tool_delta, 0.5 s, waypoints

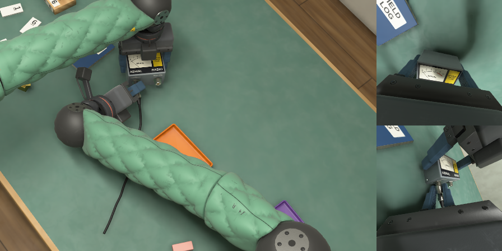R 36 1154 642, 55 47 69, 58 -81 9, 17. L 52 1155 708, 1 100 -7, 98 0 18, 85. Camera 1184, 12 89 43, 99 -13 0

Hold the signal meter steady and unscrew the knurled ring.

R500498502523499516511 L500499501501500500490
